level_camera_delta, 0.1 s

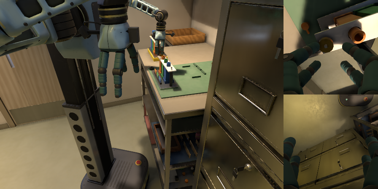R -63 193 400, 0 100 0, 29 0 96, 112, tips 19 -66 131, 19 66 131, -19 66 131, -19 -66 131. L 100 376 1169, -6 100 -3, -18 -4 -98, 36, tips 19 26 131, 19 -26 131, -19 -26 131, -19 26 131. Base. Camera 1402, -3 52 85, 100 6 0

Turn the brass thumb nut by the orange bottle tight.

R500500500 L497502499503442503501t500500500i500500500m500500500r500500500 B500500500
